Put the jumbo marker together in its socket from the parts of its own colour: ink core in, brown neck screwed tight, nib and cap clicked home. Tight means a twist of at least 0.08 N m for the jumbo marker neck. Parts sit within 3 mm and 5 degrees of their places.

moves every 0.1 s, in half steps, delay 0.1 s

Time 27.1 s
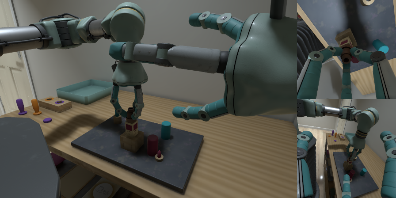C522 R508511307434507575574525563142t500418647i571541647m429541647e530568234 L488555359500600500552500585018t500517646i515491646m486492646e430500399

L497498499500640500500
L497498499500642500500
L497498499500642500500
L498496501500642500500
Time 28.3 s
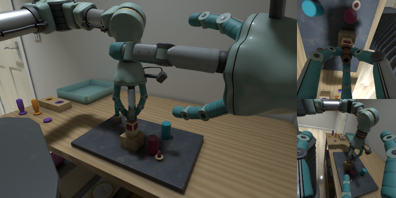C522 R508511307434507575574525563142t500418647i571541647m429541647e530568234 L488555359500600500506500400018t500517646i515491646m486492646e429486396

L497496499500642500500
L499496498500638500500
L499498498500618500500
L497498499500592500500
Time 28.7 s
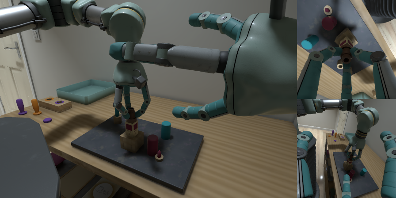C522 R508511307434507575574525563142t500418647i571541647m429541647e530568234 L488555359500600500429500429018t500517646i515491646m486492646e429482395

L497498499499556498500
hold
hold
hold
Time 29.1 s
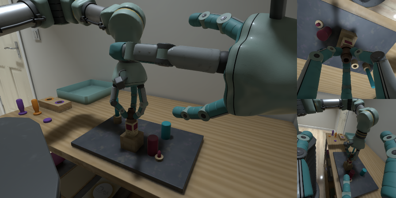C522 R508511307434507575574525563142t500418647i571541647m429541647e530568234 L488555359500600500407500464018t500517646i515491646m486492646e429481395

hold
L499496498t500491496i490506495m512507494
L499496498500496500500t500499500i499500500m501500500
L499496498500478500500t500502500i501499500m499499500
L497496499500452500500t500503500i502499500m498499500
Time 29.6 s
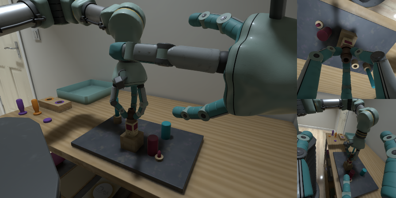C522 R508511307434507575574525563142t500418647i571541647m429541647e530568234 L488555359500600500407500463021t500518647i517490647m485491647e429481395

L497496499500414500500t500504499i503499499m497499499
L497496499500386500500t500505500i504498500m494497500
L497498499500368500500i503498500m495497500
L497498499500362500500m497498500e502528508
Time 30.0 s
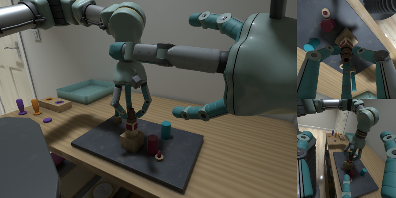C522 R508511307434507575574525563142t500418647i571541647m429541647e530568234 L488554359500600500437500422030t500523646i520489646m480489647e429482395

L497498499500360500500
L500496500500360500500
L497498499500360500500
L497498499500360500500
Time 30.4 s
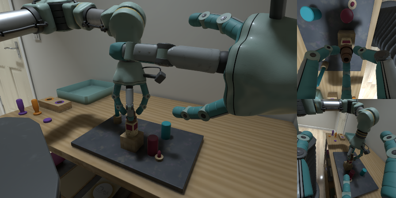C522 R508511307434507575574525563142t500418647i571541647m429541647e530568234 L488554359500600500515500401033t500524646i521488646m479488647e429486397

L497498499500360500500
L499498498502360499500
L499498498502360499500
L497498499500364500500
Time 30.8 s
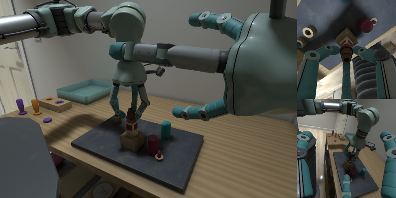C522 R508511307434507575574525563142t500418647i571541647m429541647e530568234 L488554359500600500583500445033t500524646i521488646m479488647e430490398

L497496499499384498500
L497498499499408498500
L497498499500444500500
hold
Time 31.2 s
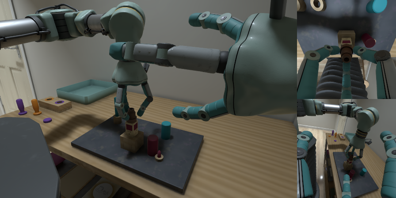C522 R508511307434507575574525563142t500418647i571541647m429541647e530568234 L488554359500600500600500508033t500524646i521488646m479488647e429494398

hold
hold
hold
Lt500495500i494504500m504503500
Li492505500
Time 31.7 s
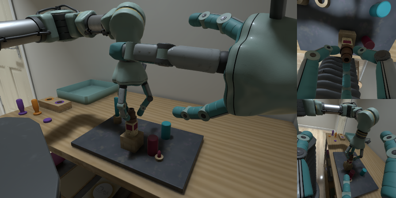C522 R508511307434507575574525563142t500418647i571541647m429541647e530568234 L488554359500600500599500515033t500524646i521488646m479488647e430494398

L497500499t500495500i496502500m504502500
L499500498502504499500t500495500i496502500m505502500
L499500498502522499500t500501500i501500500m505502500
L499498498500544500500t500497499i496503498m504503498
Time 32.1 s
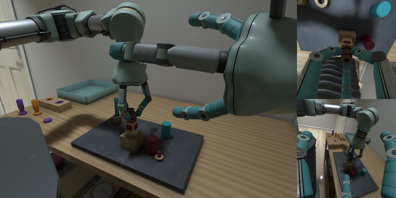C522 R508511307434507575574525563142t500418647i571541647m429541647e530568234 L488554359500600500599500513022t500519647i516490647m483490647e430494398

L497500499500576500500t500490495i487508493m511507493
L497500499500602500500t500486494i483510491m514508492
L497498499500620500500t500488494m514506492
L497498499500624500500i486510492m514506493
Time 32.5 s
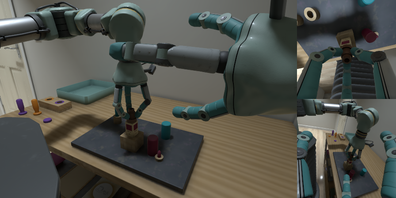C522 R508511307434507575574525563142t500418647i571541647m429541647e530568234 L488555359500600500595500468019t500518646i514491646m484492646e430492398

L499498498500626500500t500487493i484511490m516507491
L499496498500624500500t500486493i482513489m518508490
L499498498500610500500t500484492i481514487m520509488
L497496499500594500500
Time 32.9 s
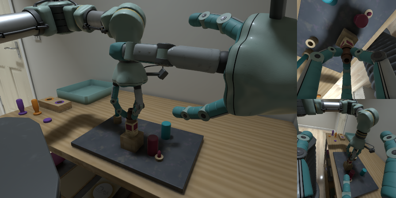C522 R508511307434507575574525563142t500418647i571541647m429541647e530568234 L488555359500600500548500412018t500517646i514491646m485492646e429488397

L497498499500582500500t500487494i484512490m517507491
L497498499500578500500t500489495i487511492m514505493
L497498499500578500500i486512491m515505492
L497498499500576500500t500487494i485514490m518506491
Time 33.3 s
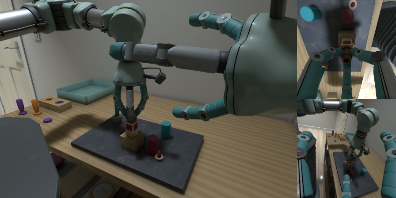C522 R508511307434507575574525563142t500418647i571541647m429541647e530568234 L488555359500600500499500400019t500518646i513490646m484493646e429486397

L497498499500576500500t500485493i483516488m521507489
L496498498500574500500t500484492i483517487m522506488
L496498498500560500500m523505488
L497498499500500500500i486519488m525503488
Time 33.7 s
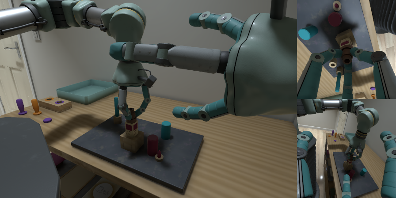C522 R508511307434507575574525563142t500418647i571541647m429541647e530568234 L489555359500600500457500410019t500517646i510488645m482495646e429484396

Li488521488m526502488
hold
Li487522487m525501488
hold
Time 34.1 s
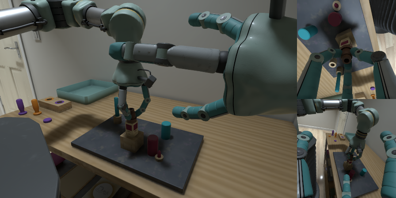C522 R508510307434507575574525563142t500418647i571541647m429541647e530568234 L488555359500600500462500408018t500517646i512489646m484495645e429484396

Lt500485493i485520488m523503489
Lt500493497i493511495m511502496
L497496499t500501500i500500501m500500501
L497490499t500501500i501499500m499499500
L497484499t500502500i503499500m498498500
L499468498500500500500t500503499i503499499m498497499
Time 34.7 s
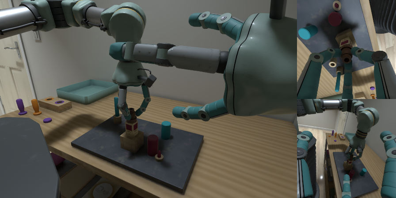C522 R508511307434507575574525563142t500418647i571541647m429541647e530568234 L488554359500600500461500408023t500520646i513487647m481494646e429484396

L499448498500496500500t500509500i510497500m493494500
L508440490500488500500t500510500i511497500m492493500
L522444479500476500500m494494501
L540462466500460500500i505499500m497496500
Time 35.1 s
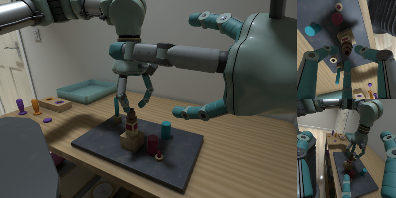C522 R508510307434507575574525563142t500418647i571541647m429541647e530568234 L489546359500600500465500406040t500529646i523485646m475488646e429480395

L556486454500442500500
L565512449500426500500
L566536448499416498500i501500500m500499500
L558558453499412498500
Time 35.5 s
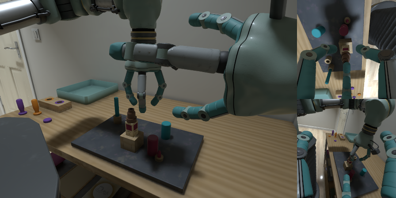C522 R508511307434507575574525563142t500418647i571541647m429541647e530568234 L499545351500600500500500400045t500531646i526484646m473485646e438478389

L547574462499414498500
L533580473500426500500
L520580483502444499500
L510568489501466497500
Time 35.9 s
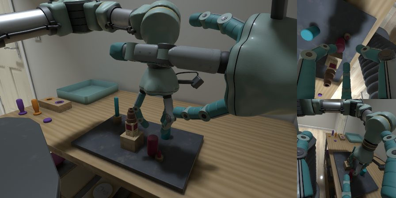C522 R508511307434507575574525563142t500418647i571541647m429541647e530568234 L508557345500600500547500411046t500531646i527484646m474485646e449488385

L501548495501482497500
L499526498
L497510499500498500500
hold
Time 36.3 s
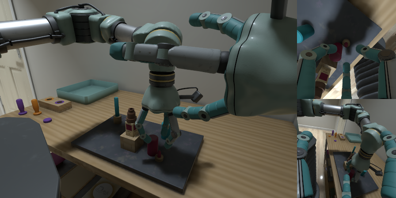C522 R508511307434507575574525563142t500418647i571541647m429541647e530568234 L509566344500600500556500417046t500531646i527484646m474485646e452495384

hold
L496500500
L497508502t500496500i497503500m503502500
L497520502
L497532502i497502500m504502500
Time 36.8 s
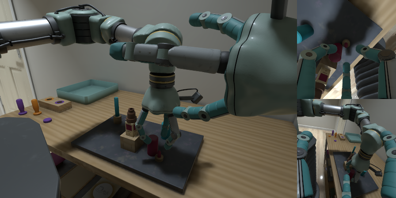C522 R508511307434507575574525563142t500418647i571541647m429541647e530568234 L509567344500600500556500417044t500530646i526485646m474485646e452495384

L498538501t500496500i496502500m504502500
L498540501
L498536501t500496500i496502500m503502500
L497530499500498500500t500496500i496502500m503502500
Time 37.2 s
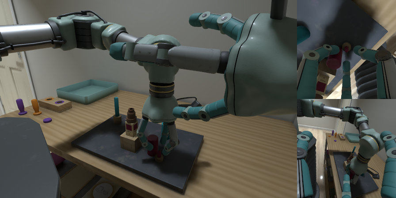C522 R508511307434507575574525563142t500418647i571541647m429541647e530568234 L509573344500600500556500417034t500525646i522487646m479488646e453499384

L497520499m503502500
L497512499t500496500i496502500m504502500
Lt500496500i496502500
Li496502500m504502500
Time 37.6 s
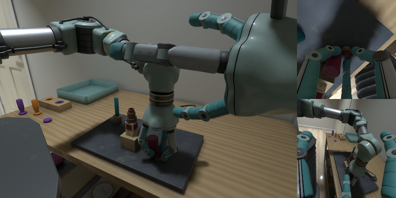C522 R508511307434507575574525563142t500418647i571541647m429541647e530568234 L509578344500600500557500418025t500520646i518490646m482490646e453502384

Lt500496500i496502500m504502500
Lt500496500i496502500m504502500
Li496503500m504502500
Lt500496500i496503500m504502500
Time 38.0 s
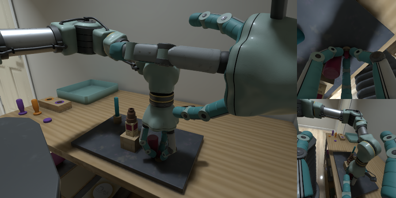C522 R508511307434507575574525563142t500418647i571541647m429541647e530568234 L509578344500600500557500418015t500515646i513492646m486492646e453503384

Lt500496500i496503500m504502500
Lt500496500i496502500m504503500
Lt500501500i499501499m501501499
Lt500489494i485509490m515509490
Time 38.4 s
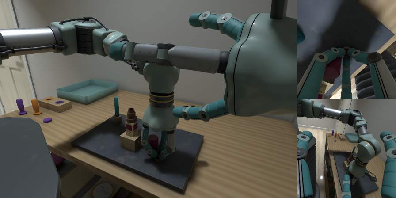C522 R508511307434507575574525563142t500418647i571541647m429541647e530568234 L509578344500600500557500418008t500512647i510494647m490494647e453503384

L496496500t500478486i472516477m527516478
L496490500t500471479i466519467m534519468
L497478499t500472480i467519469m533519469
L497458499t500473481
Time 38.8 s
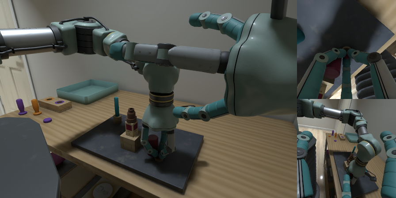C522 R508511307434507575574525563142t500418647i571541647m429541647e530568234 L509578344500600500557500418003t500510645i508496645m492495645e453502384

L497436499
L496412500
L491396505
L481388511
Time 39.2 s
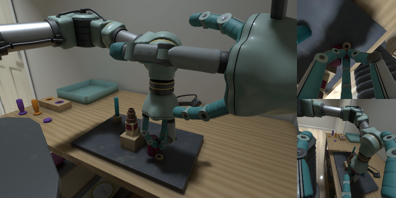C522 R508511307434507575574525563142t500418647i571541647m429541647e530568234 L509568344500600500557500418003t500510645i508495645m492495645e452496384

L470386520
L454394533
L441406541
L428426551
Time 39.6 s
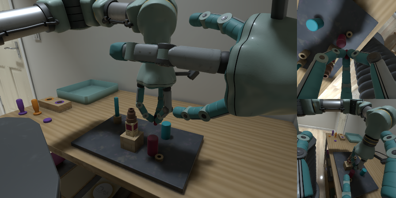C522 R508511307434507575574525563142t500418647i571541647m429541647e530568234 L505550347500600500557500418003t500510645i508495645m492495645e446484386

L423448554
L430478550
L444502539
L465516524
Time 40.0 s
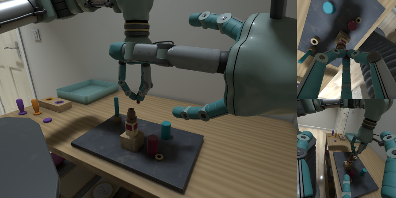C522 R508510307434507575574525563142t500418647i571541647m429541647e530568234 L493539356500600500557500418003t500510645i508495645m492495645e432477392

L483520510
L495514503
hold
hold
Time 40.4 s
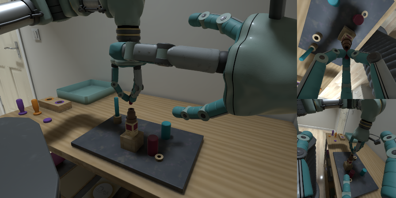C522 R508511307434507575574525563142t500418647i571541647m429541647e530568234 L488543359500600500557500418003t500510645i508495645m492495645e428479395

hold
hold
L497502499
L497504499
L497508499
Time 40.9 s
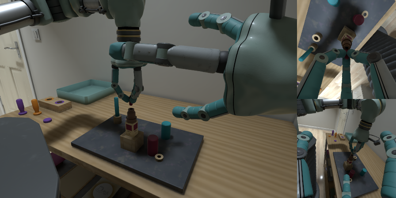C522 R508510307434507575574525563142t500418647i571541647m429541647e530568234 L488543359500600500557500418003t500510645i508495645m492495645e428479395

L497510499
L497512499
L497512499
L499512498
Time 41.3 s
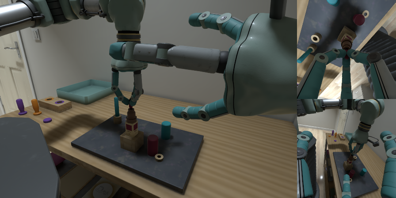C522 R508511307434507575574525563142t500418647i571541647m429541647e530568234 L488545359500600500557500418003t500510645i508495645m492495645e428481395

L499512498
L499512498
L497512499i469520470m532520470
L497508499
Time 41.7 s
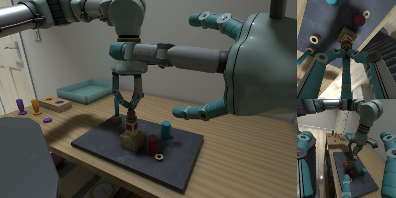C522 R508511307434507575574525563142t500418647i571541647m429541647e530568234 L488548359500600500557500418003t500510645i508495645m492495645e429482396

L497498499
hold
hold
hold
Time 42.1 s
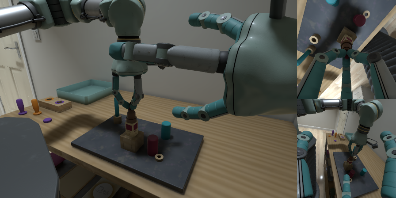C522 R508511307434507575574525563142t500418647i571541647m429541647e530568234 L488548359500600500557500418003t500510645i508496645m492495645e429483396

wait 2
L497502499
L497506499
L497510499
L497512499
L497512499
hold
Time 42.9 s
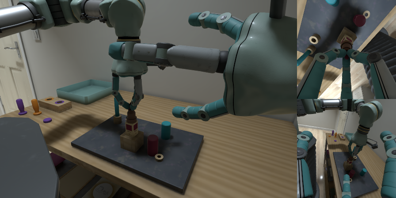C522 R508510307434507575574525563142t500418647i571541647m429541647e530568234 L488548359500600500557500418003t500510645i508496645m492495645e429483396

L497508499
L497504499
L497502499
L497500499
hold
L497500499
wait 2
Lt500485491i482511487m518512487
L497498499t500499500i499500500m501500500
L497492499t500501500i501499500m499499500
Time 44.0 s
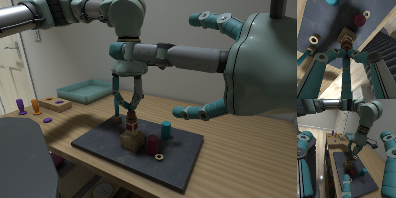C522 R508510307434507575574525563142t500418647i571541647m429541647e530568234 L488548359500600500557500418004t500510645i508496645m492495645e429483396

L497484499t500502500i502499500m498499500
L499470498t500503499i502499499m498499499
L501460497500498500500t500508500i508496500m493496500
L513468490500494500500t500518501i516491501m485492501
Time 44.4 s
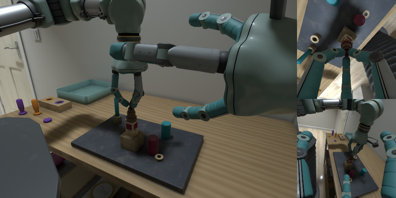C522 R508511307434507575574525563142t500418647i571541647m429541647e530568234 L488545359500600500557500418011t500514645i511494645m489493645e428481396

L529488482500488500500t500524501i521488501m479488501
L546516472500476500500i517490501m482490501
L557538467500464500500m489494500
L559558466499456498500i505497500
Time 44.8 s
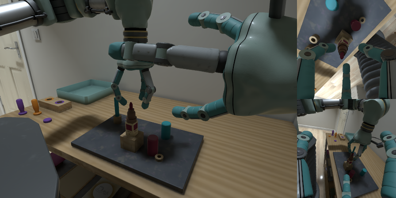C522 R508510307434507575574525563142t500418647i571541647m429541647e530568234 L494544356500600500565500424058t500538646i531482647m469482647e433480393

L553568468499454498500
L539570476499462498500
L523562484500472500500
L511548491
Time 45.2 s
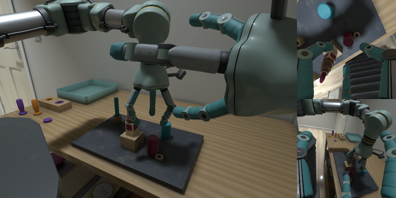C522 R508511307434507575574525563142t500418647i571541647m429541647e530568234 L504558351500600499583500444063t500539646i535480647m466480647e444490389

L502532496502492499500
hold
hold
hold
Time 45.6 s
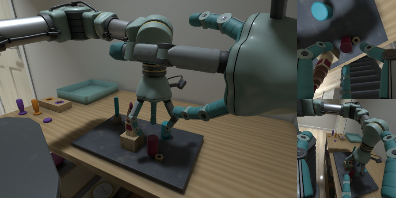C522 R508511307434507575574525563142t500418647i571541647m429541647e530568234 L504562351500600500585500447063t500539646i535480647m466480647e446493389

hold
L498508501t500496500i495502500m504502500
L498520501
L497530502t500496500i495502500m504503500
L497534502499502498500t500496500i496503500m504503500
